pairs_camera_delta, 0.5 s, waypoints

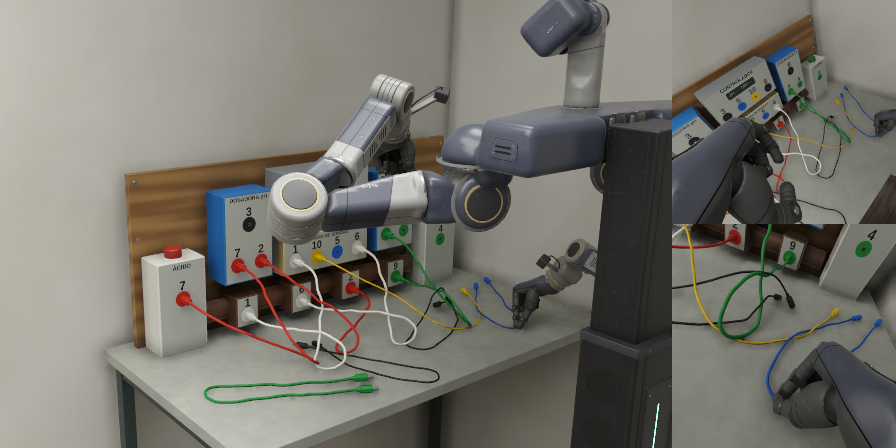R 452 245 2012, -29 95 6, -55 -22 80, 0, tips 12 41 125, 17 48 125, 6 44 64, -10 41 57, -21 41 52. L 149 -83 1627, 31 88 35, 25 29 -93, 13, tips 17 -27 106, 17 -67 108, 6 -43 74, -10 -40 66, -21 -39 60. Base. Camera 769, 1 -97 -26

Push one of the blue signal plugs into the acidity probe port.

R: position x=-47 y=+19 z=-48 rotation rx=-0.3 ry=-0.3 rz=+0.0 thumb thumb_x=+5 thumb_y=+19 thumb_z=-10 index index_x=+4 index_y=-15 index_z=-10 middle middle_x=+0 middle_y=+0 middle_z=-1 ring ring_x=-1 ring_y=+1 ring_z=-1 little little_x=+0 little_y=+0 little_z=+0 | L: position x=+0 y=+0 z=+1 rotation rx=-0.1 ry=-0.3 rz=+0.0 grip=+1 thumb thumb_x=-1 thumb_y=+0 thumb_z=+0 index index_x=+0 index_y=+0 index_z=+0 middle middle_x=+0 middle_y=-1 middle_z=-1 ring ring_x=+0 ring_y=+0 ring_z=+0 little little_x=+0 little_y=+0 little_z=+0 | base forward=+0 left=+0 turn_left=+0.0
